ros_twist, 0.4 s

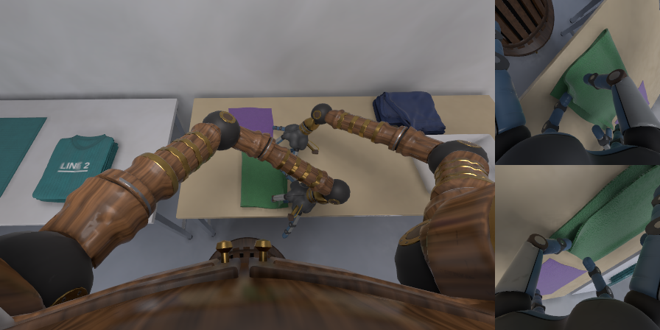R 614 -176 855, -9 50 -86, -9 86 50, 40, tips 0 -30 179, 145 0 158, 0 30 178, -146 0 157. L 368 -156 855, 18 51 -84, -9 86 50, 39, tips 0 29 179, 146 0 157, 0 -29 179, -146 0 157. Base. Camera 101 -6 1704, 47 -1 -89, -3 -100 0

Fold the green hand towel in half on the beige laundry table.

right_twist: {linear: {x: 0.006, y: -0.044, z: 0.066}, angular: {x: 0.00, y: 0.00, z: 0.00}}
right_gripper: {position: 0.050}
right_thumb: {thumb_x: 0.000, thumb_y: -0.010, thumb_z: 0.000}
right_index: {index_x: 0.000, index_y: 0.000, index_z: 0.000}
right_middle: {middle_x: 0.000, middle_y: 0.009, middle_z: 0.000}
right_ring: {ring_x: 0.000, ring_y: 0.000, ring_z: 0.000}
left_twist: {linear: {x: -0.007, y: -0.045, z: 0.068}, angular: {x: 0.00, y: 0.00, z: 0.00}}
left_gripper: {position: 0.048}
left_thumb: {thumb_x: 0.000, thumb_y: 0.009, thumb_z: 0.000}
left_index: {index_x: 0.000, index_y: 0.000, index_z: 0.000}
left_middle: {middle_x: 0.000, middle_y: -0.009, middle_z: 0.000}
left_ring: {ring_x: 0.000, ring_y: 0.000, ring_z: 0.000}
cmd_vel: {linear: {x: 0.000, y: 0.000}, angular: {z: 0.000}}
